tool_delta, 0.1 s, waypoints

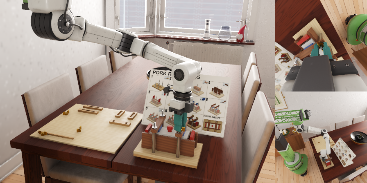R 177 529 1076, 0 100 0, -68 0 -73, 18. Base. Camera 694, 1 33 94, 100 -2 0

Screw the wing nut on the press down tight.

R500501500500500500538 B500500500
